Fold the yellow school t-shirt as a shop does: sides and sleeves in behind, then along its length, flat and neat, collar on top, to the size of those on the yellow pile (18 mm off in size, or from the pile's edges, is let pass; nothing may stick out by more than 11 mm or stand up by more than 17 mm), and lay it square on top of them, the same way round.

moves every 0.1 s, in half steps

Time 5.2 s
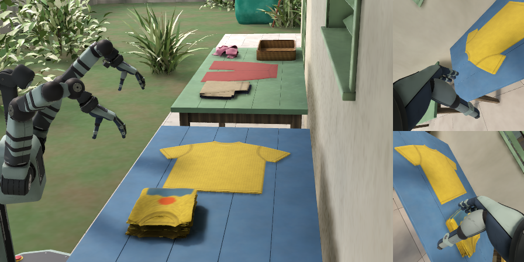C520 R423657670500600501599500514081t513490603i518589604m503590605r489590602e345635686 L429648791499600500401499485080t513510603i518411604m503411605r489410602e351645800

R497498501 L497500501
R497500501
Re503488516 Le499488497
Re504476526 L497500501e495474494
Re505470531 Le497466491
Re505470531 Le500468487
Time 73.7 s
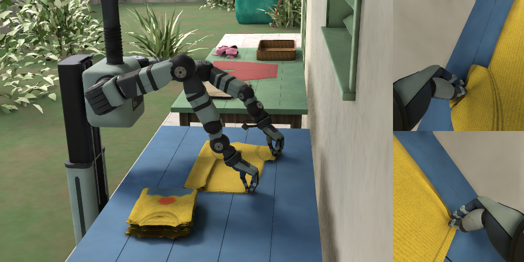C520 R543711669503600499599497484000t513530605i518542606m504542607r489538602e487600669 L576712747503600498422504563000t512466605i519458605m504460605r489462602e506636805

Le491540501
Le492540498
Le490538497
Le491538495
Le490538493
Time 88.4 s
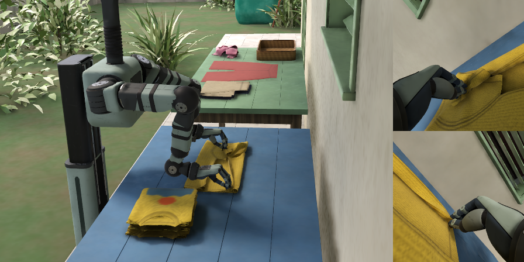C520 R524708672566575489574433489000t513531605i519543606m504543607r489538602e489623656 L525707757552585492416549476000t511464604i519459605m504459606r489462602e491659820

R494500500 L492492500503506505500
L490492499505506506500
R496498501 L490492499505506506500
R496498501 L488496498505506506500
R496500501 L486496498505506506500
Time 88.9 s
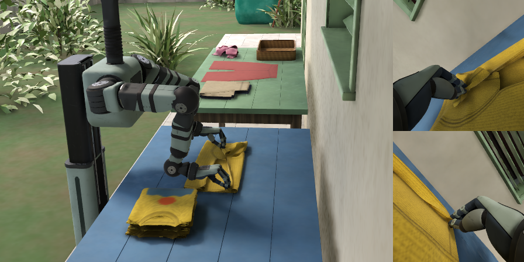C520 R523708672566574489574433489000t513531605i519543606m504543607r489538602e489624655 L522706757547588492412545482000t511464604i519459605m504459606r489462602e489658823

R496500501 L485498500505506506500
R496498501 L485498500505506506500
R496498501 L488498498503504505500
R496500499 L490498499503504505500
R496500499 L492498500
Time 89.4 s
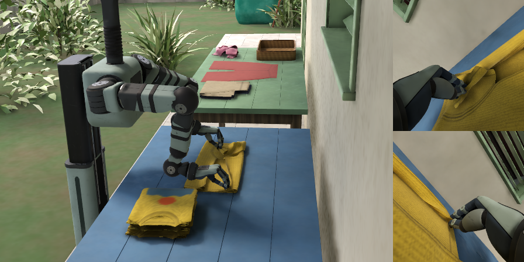C520 R522709672566574489574433489000t513531605i519543606m504543607r489538602e489624655 L519706757542591493410541488000t511464604i519458605m504459606r489462602e488658825

hold
hold
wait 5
R496498501501500504500t504534482i496479489m500488492 L496500499499500502500t506470483i496520490m501510494r500499500
R494498500501500509500t502520491i498492496m499499497r499508502 L494498498500498506500t504484492i498507496m500500498r499492501
R491496501502500513500t500494499i499513501m499514499r499522502 L490498497501498509500t502512500i500485501m500485500r499480502
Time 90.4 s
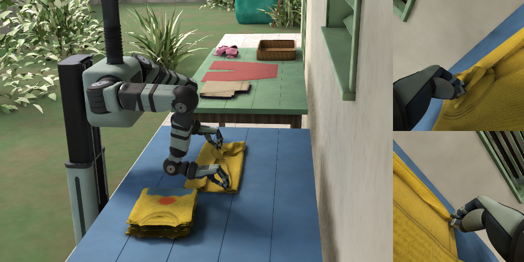C520 R522709672563577490576436488000t513531605i519543606m504543607r489539603e489622655 L519706757540592494409539488000t511464604i519458605m502459606r489460602e486659826

R489496501503500518500t500477500i500527500m499524500r499531500 L489496496501498511500t502526500i500473500m501472500r499469500
R489492501504500520500t500472500i500525500m500529499r500527499 L489496496500498513500t502532500i499474500m501472499r500474500
R491492501505500525500i500518499m500519499r501514498 L490494497500496515500t500524500i499481499m501481499r502485498
R493490502504500526500t500489499i499508499r501507499 L493492496502496515500t500511500i499491499r502493499e458538508
R496490501504500528500t500493499m500501499r501502499 L494490498502496515500t500502500m500498500r501497499
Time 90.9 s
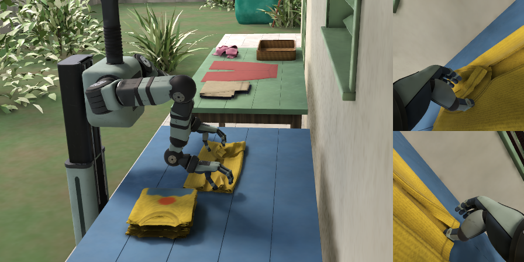C520 R519707672549587492586450487049t513509605i518569606m503572606r489571603e487612654 L516705756530595495405529485051t513493604i518430606m504429605r489430603e478666829

R498488499506500529500e496430545 L496490499501494517500
R500484500506500529500t499500500i500501500e495422563 L500488500501494517500t500499500
R501480503504500528500t500501500e486428546 L502484501502492515500
R503478503504500528500e478438518 L502482501503492516500e488534471
R503478503504500528500 L500482500503492516500e499524470
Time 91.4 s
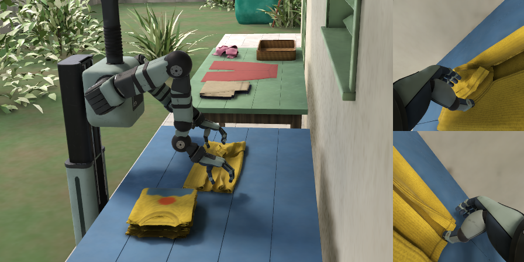C520 R519704673523597496596477485054t512506604i517572606m503572605r489572602e484594663 L516702756513599498403512479053t513493604i517428605m503428605r490428602e469677825

R504478501504500526500 L501482498502494513500e505518472
R501478503504500522500 L500482500503494511500e508514473
R501478504504500520500 L500484500503494511500e512510474
R501482504503500516500 L498486499501494509500e515504480
R499486502503500511500 L498488499500496506500e513500485
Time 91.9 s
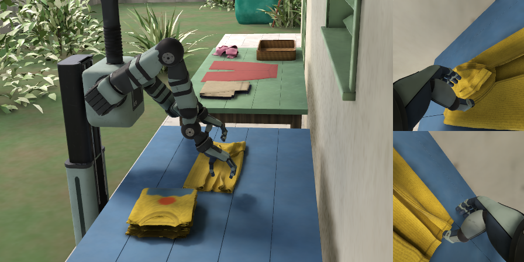C520 R519699674504600499599496484053t513506604i517572606m503572605r489572602e478585662 L516698756502600500403502474053t513493604i517428605m503428605r490428602e471680819

R499492502500500506500
hold
R497498501 L498498499
hold
hold
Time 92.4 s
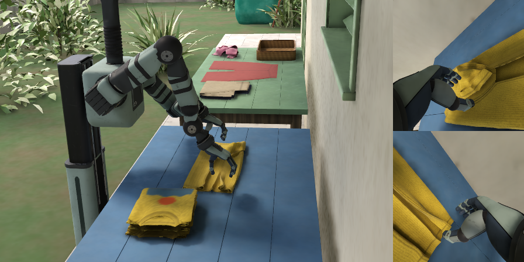C520 R519698674500600500599500484053t513506604i517572606m503572605r489572602e477583662 L516697756500600500404500473053t513493604i517428605m503428605r490428602e472680818

R499500502501500504500 L500498500499502502500
R501500504501500509500 L504498501501504504500e503500497
R502502507503500511500 L506500502500504506500e503500497
R502502507502500513500 L505500504500506508500
R501504509502500515500 L505500504497508510500e499506491
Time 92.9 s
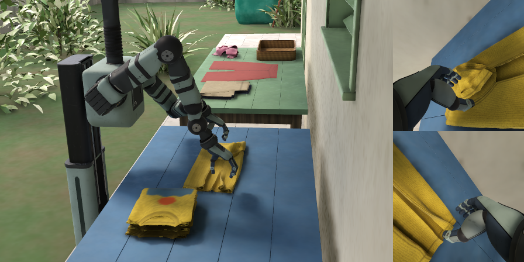C520 R520698676491600501598509484053t513506604i517572606m503572605r489572602e477583663 L517697757494600499403494477053t513493604i517428605m503428605r490428602e472681817

R501506511502500515500 L506500502497508510500
R501510511504500514500 L506500502499508510500e502506488
R501512509503500511500 L505500504499510510500
R501512504501500509500 L505500504499508510500e502506488
R499514504 L503502503500508508500
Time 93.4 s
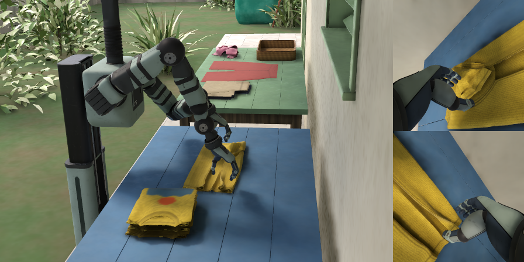C520 R520701678480598503597520484053t513506604i517572606m503572605r489572602e479585664 L519698757485599498402485485053t513493604i517428605m503428605r490428602e472682814

R497518501501500503500 L503502503498508508500e505502491
R496522501 L501502503498506508500
R496522499 L502502501498504506500
R498522499 L500504500501504504500
R498518499 L498506499
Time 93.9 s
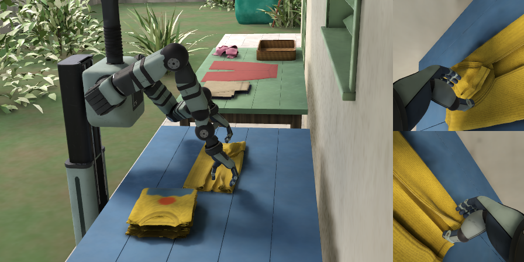C520 R520707678479598503596521484053t513506604i517572606m503572605r489572602e482590664 L519699758479598498403479490053t513493604i517428605m503428605r490428602e472683812

R498516499 L497508501
R500508500 L496514501
R502502501 L494520500
R504500499 L494522500
R507500498 L494520500
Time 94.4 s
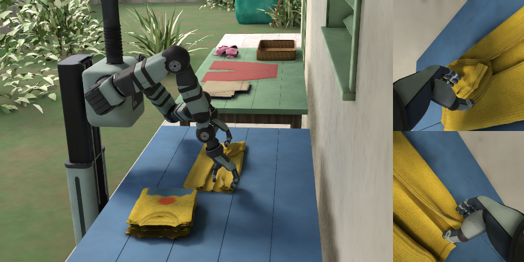C520 R521709678479598503597521484053t513506604i517572606m503572605r489572602e483592664 L518703758479598498403479490053t513493604i517428605m503428605r490428602e470685813

R509500499 L494516500
R509500499 L492514500
R507498498i501500499 L492510500
L492508500
R501498498m500500501
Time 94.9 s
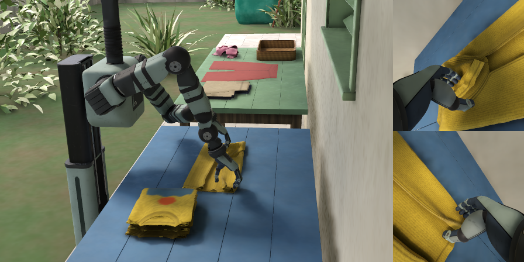C520 R523709678479598503597521484053t513506604i518571605m503572605r489572602e483592664 L517707758479598498403479490053t513493604i517428605m503428605r490428602e467685814

Ri500501500 L496500499
hold
R498500499
hold
Rm501501500
hold
R498498499 L496498501
R498494499i499500501 L494498500
R498492499 L492500500
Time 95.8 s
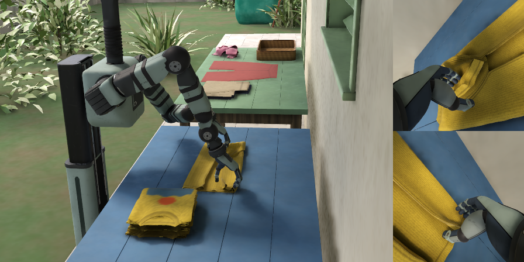C520 R523708677479598503597521484054t513506604i518572605m504572606r489572602e483592664 L516707758479598498403479490053t513493604i517428605m503428605r490428602e467685814

R497490501 L490500499
Rm499500500 L488500498
Ri501500500 L485500500
R494500500 L485500500
R489500501 L485500500
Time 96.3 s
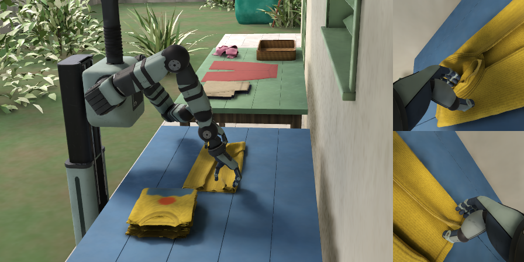C520 R522708678479598503597521484053t513506604i518572606m503572606r489572602e483591664 L514707758479598498403479490053t513493604i517428605m503428605r490428602e466685816

R485500502 L484498499
R482500503 L482498498
R480500502 L482500498
R480498502 L482500498
R480498502 L482500498
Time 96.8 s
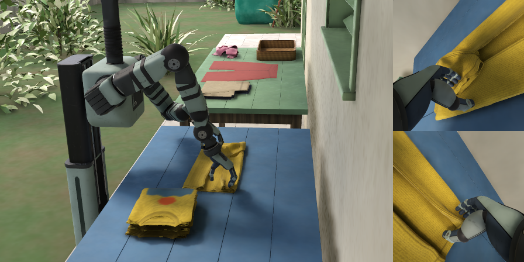C520 R518708678479598503597521484053t513506604i518572606m503572606r489572602e482590664 L509707758479598498403479490053t513493604i517428605m503428605r490428602e466684818

R480500502 L482500498
R480500502 L482500498
R482500503 L482498498
R482500503 L482498498
R483498501 L480498496
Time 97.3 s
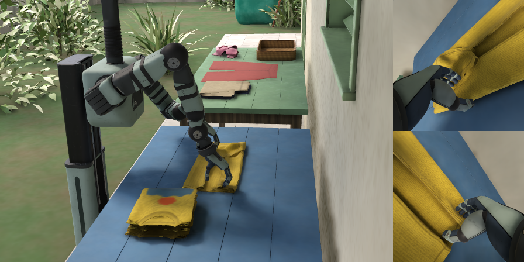C520 R514708679479598503597521485053t513506604i518572606m503572606r489572602e482590665 L505707758479598498403479490053t513493604i517428605m503428605r490428602e465682821

R483498501 L480500496
R483500501 L482500497e493502502
R485500502 L484500499
R485498502 L484500497
R487498502 L486500498
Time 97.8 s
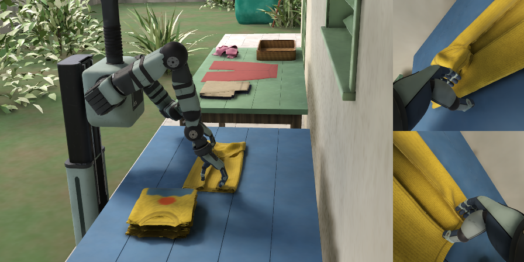C520 R510708680479598503597521484054t513506604i518572606m503572606r489572602e481589665 L501707757479598498403479490053t513493604i517428605m503428605r490428602e464682822

R489500503 L486500498
R489502501 L488500498
R489504501 L488500498
R492504500 L490502499
R494502500 L492502500
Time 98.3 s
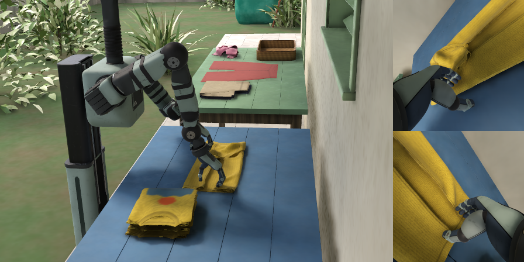C520 R508708680479598503597521485054t513506604i518572606m503572606r489572602e482589665 L499708757479598498403479490053t513493604i517428605m503428605r490428602e464681823

R496502501
hold
hold
R498490499t500502501i500501500m500499500r500499500 L501492498499500496500t500499500i500501500m500501500r500501500
R496482499t500506501i500498500m500496500r500496500 L505484497501500490500t500496500i500505500m500504500r500504500
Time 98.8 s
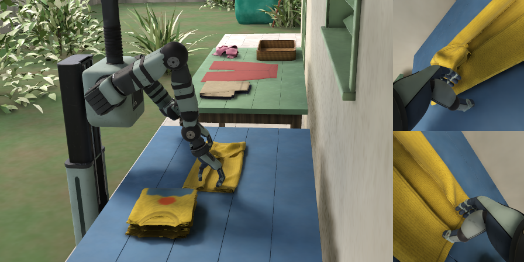C520 R508708680479598503597521485053t513507604i518572606m503572606r489572602e482589665 L499707757481598498402481490052t513493604i517428605m503428605r490428602e464681824

R496474499t500509500i500494499m500492499r500492500 L512478495500500485500t500492500i500508500m500508500r500508500
R498468499t500511500i500491500m500490500r500490500 L520476496501498484500t500489500i500511500m500510500r500510500
R499466502t500511500i500490500m500489500r500489500 L533476496503496484500t500489500i500511500m500511500r500511500
R496468505499498497500t500503500i500495500m500495500r500495500 L542476494503492482500t500489500i500511500m500511500r500511500
R494468513499496496500t500503500i500494500m500495500r500496500 L544474493502492482500t500498500i500502500m500501500r500505500
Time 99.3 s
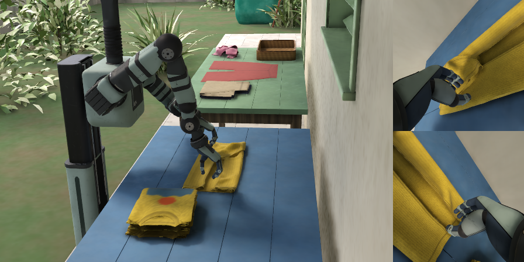C520 R507700681480598503597520485029t513519605i518562606m503560605r489560602e477582666 L508701755497600500401497486024t513479605i517443605m503443605r490443602e471677824

R495468522500494494500t500502499i500497499m500498499 L546472494502494480500t501487497i500507499m500504499r500504500
R492470531499490491500t501513497i499492498m500496499 L544470495502494480500t499500500i500502500m500502500e528486492
R491474537499490489500t500502500i500498500m500499500 L539468496502496480500t500499500i500501500m500502500e525484493
R490478539499490489500t500506499i500496500m500498500 L532468498504496480500t500492498i500505499m500503499e524482497
R491482537499490489500t499495501i500502501m500501500 L528472498503498482500t500501500i501500500m500501500e523480499
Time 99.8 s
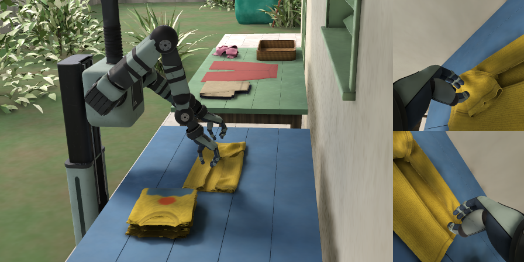C520 R506693690489599501599511494018t513525604i518556605m503556605r489558602e474576672 L519694755514599503403515482014t513473603i517447605m503445605r490445602e478672822

R492488531499490491500m500501500 L521476498502498486500t500496499i500503499m500502499
R492492525500492494500 L517480499501498490500t501490497i500506498m500504499
R495496515 L507488498502500494500t500503501i500498500m500500501
R496498505501498498500 L501496498i500496501m500499501
Li500495502
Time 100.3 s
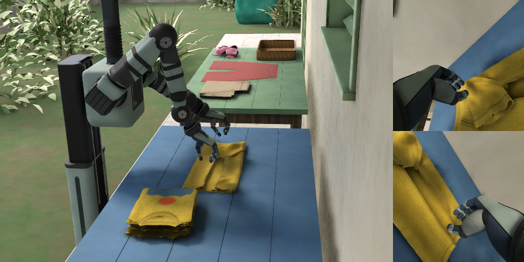C520 R505692694493600500600507498024t512521604i517558605m503558605r489558602e473575677 L523690755520598504404521482014t513474604i518447605m503446605r490445602e482669822

Li500498501
B500501500
B500509500
B500523500
B500537500
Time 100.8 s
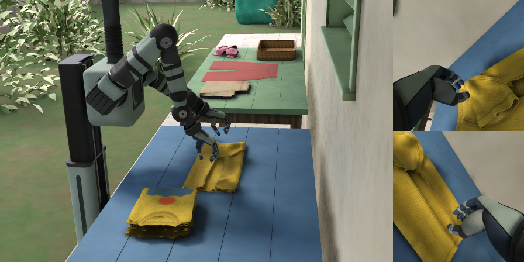C520 R506692698493600501600507498024t512521604i517558605m503558605r489558602e474575680 L523690759521598505404521482017t513476604i518446605m503446605r490445602e482669826

B500546500
B500548501
R499498502 B500542500
B500528500
B500512500
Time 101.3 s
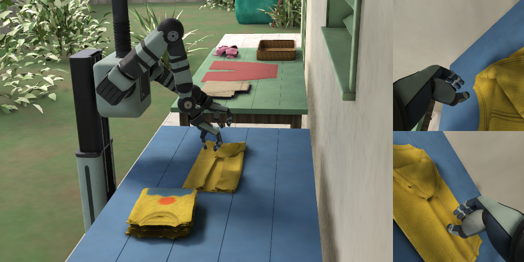C520 R510692721493600499600507498024t512521604i517558605m503558605r489558602e477575702 L527691782520598504404521481017t513476604i518446605m503446605r490445602e486669848

hold
hold
hold
hold
hold
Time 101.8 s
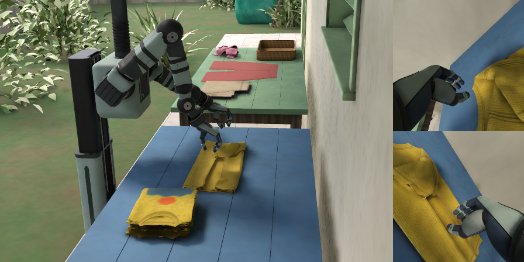C520 R510692720493600500600507499024t512521604i517558605m503558605r489558602e477575702 L527690780520598504404521481017t513476604i518446605m503446605r490445602e486669848

hold
hold
hold
L499498497
L502498494499504497500
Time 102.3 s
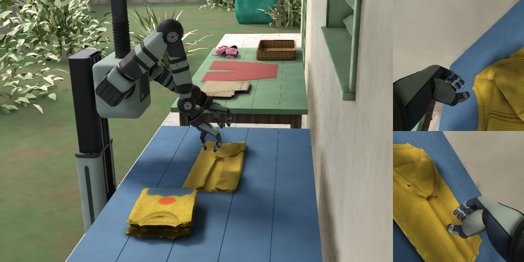C520 R510692720493600500600507499024t512521604i517558605m503558605r489558602e477575702 L527690780521598504404521482017t513476604i518446605m503446605r490445602e486669848

L507494483498508493500
L512492468497514491500e516488495
L518488455498520487500e526480491
L521488446497528484500e526476491
L520486437495534482500e530470493
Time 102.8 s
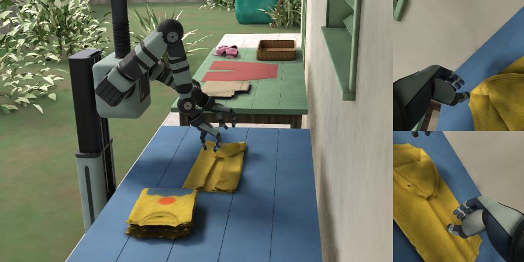C520 R510692720493600500600507499024t512521604i517558605m503558605r489558602e477575702 L532688770531595497405531498017t513476604i518446605m503446605r490445602e490665847

L520484431496538480500e534462492
L518484424496544480500e535456490
L512490422496548480500e533450487
L506496427499550483500e534444492
L502500434503552484500e532438493
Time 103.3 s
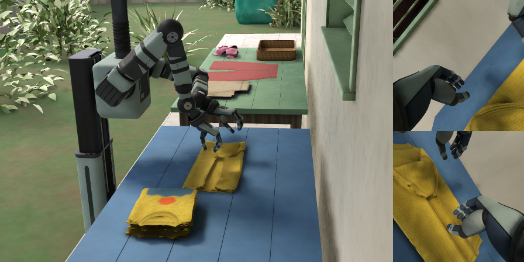C520 R510692720493600500600507499024t512521604i517558605m503558605r489558602e477575702 L537685750542588479419547535017t513476604i518446605m503446605r490445602e500652844

L498508445506554489500e527432494
L498518460509554492500e525426495
L498522479513552498500e520422496
L501526498516548501500e515416498
L502526520519544506500e509416499
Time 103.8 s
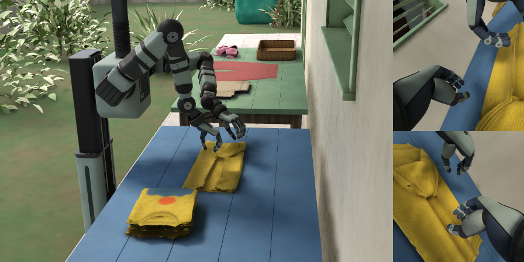C520 R510692720493600500600507499024t512521604i517558605m503558605r489558602e477575702 L537691743533590471446543572017t513476604i518446605m503446605r490445602e506633842

L507524538522538509500e501416503
L512520556524532512500e496418501
L514512567525526514500e491418501
L516504576524520516500e487424502
L517496581522514517500e485432502
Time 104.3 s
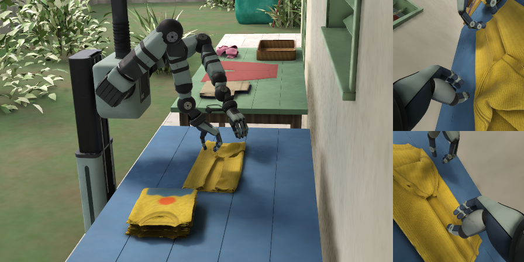C520 R510692720493600500600507499024t512521604i517558605m503558605r489558602e477575702 L540695761515598484462520590017t513476604i518446605m503446605r490445602e505612843

L517492581520510517500e482440505
L514486576519506514500e483450501
L509484570517504514500e483458501
L507482559513502512500e485464500
L505484545510500509500e490474499
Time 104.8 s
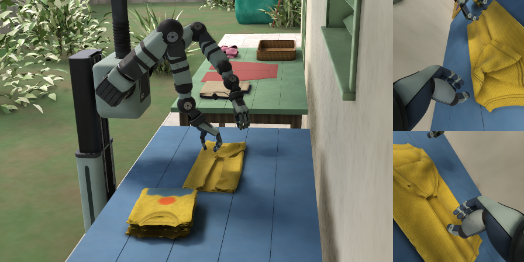C520 R510692720493600500600507499024t512521604i517558605m503558605r489558602e477575702 L543692779502600497465503593017t513476604i518446605m503446605r490445602e499599844

L501488532506500506500e492480498
L500492519505500504500e496490499
hold
hold
hold
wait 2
